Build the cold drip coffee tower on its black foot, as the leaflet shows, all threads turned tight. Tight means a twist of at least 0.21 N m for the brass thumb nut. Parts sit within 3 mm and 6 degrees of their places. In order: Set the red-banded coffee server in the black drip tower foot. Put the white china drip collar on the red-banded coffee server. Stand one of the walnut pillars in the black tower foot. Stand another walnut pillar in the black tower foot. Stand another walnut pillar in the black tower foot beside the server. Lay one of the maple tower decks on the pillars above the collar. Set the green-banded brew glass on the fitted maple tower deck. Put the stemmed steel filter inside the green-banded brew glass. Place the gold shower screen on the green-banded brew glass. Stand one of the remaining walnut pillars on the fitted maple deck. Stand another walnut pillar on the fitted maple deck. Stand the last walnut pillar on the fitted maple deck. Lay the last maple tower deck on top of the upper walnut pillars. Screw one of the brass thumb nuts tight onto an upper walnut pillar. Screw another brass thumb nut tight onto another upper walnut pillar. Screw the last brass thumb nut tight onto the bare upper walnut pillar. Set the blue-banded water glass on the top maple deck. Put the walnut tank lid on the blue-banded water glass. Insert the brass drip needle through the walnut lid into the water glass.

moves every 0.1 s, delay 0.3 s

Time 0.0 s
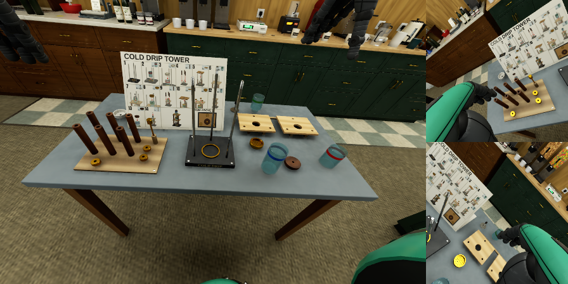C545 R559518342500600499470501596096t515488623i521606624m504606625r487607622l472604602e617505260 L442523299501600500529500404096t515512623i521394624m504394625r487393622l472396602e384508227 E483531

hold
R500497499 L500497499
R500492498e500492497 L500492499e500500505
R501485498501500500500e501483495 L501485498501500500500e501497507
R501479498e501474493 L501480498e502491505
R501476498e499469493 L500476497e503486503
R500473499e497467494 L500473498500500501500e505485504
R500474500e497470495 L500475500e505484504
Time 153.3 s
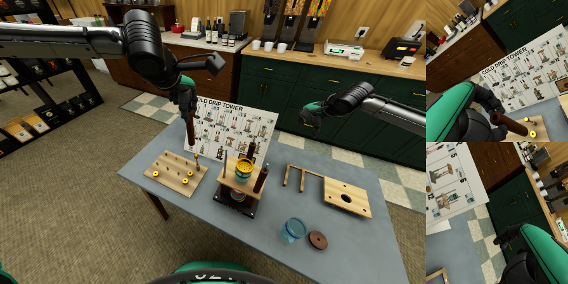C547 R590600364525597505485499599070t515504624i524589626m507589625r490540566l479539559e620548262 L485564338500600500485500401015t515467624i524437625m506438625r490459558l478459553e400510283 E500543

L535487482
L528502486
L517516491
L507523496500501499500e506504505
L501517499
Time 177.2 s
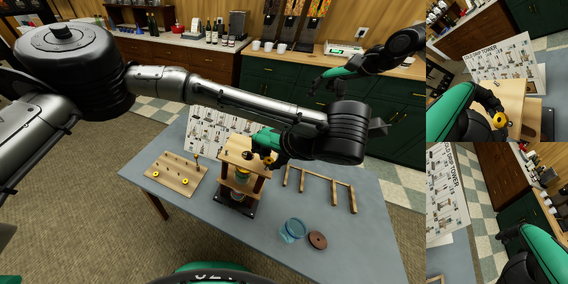C547 R590571364512599503467501594096t515491624i524602626m506602626r490540566l479539560e620541263 L537583311500600500522500403021t515471624i523434625m506435625r490458556l478458551e459523301 E500543

L500505500e500513502
L499505500e501509501
L499505500
L500504500
L500504499
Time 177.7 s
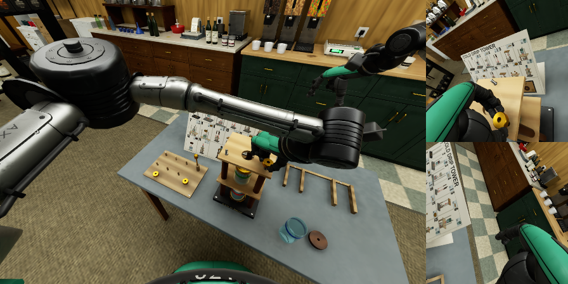C547 R590570364512599503467501594096t515491624i524602626m506602626r490540566l479539560e620541263 L537586311500600500522500403021t515471624i523434625m506435625r490458556l478458551e459527302 E500543

L500503499
hold
L500499500
hold
hold
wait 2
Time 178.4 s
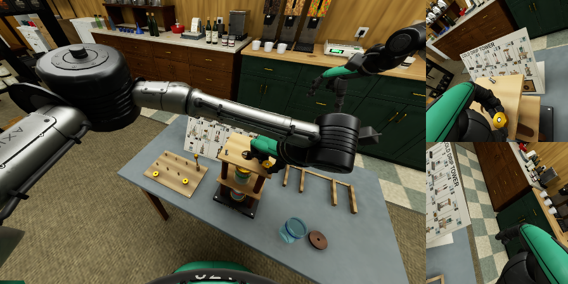C547 R590570364512599503467501594096t515491624i524602626m506602626r490540566l479539560e620541263 L537587311500600500523500403021t515471624i523434625m506436625r490458556l478458551e459529302 E500543

L500500500
L500500500500504500500t501488497i500507498m500505498
L500500500499513500500t501484495i499509497m499507497e487507503
L499500501499527500500r499499500e473511505
L499500501499544500500
L499500501500555500500i499509498
L499500501500559499500e450501498
L500500501499557499500
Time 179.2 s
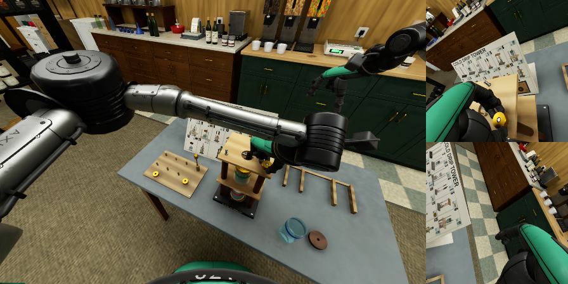C547 R590571364512599503467501594096t515491624i524602626m506602626r490540566l479539560e620541263 L537588312500600499502499400019t514470624i524435625m506436624r490458556l478458551e453531303 E500543

L500500501500552499500
L500500501500548499500
L501500501499546499500
L501500502499545499500
L501499501499540499500
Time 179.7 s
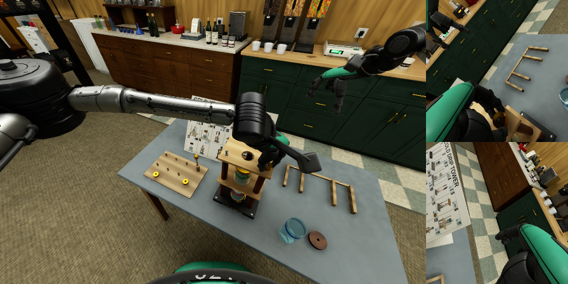C547 R590571364512599503467501594096t515491624i524602626m506602626r490540566l479539560e621541263 L537588312499600500416499446019t515470624i524435625m505437624r490457556l478458551e431533303 E500543

L501499501500524499500
hold
hold
L501500500499500500500t500485496m501504499r500500499
L505500499t500493498i499504499m500502499
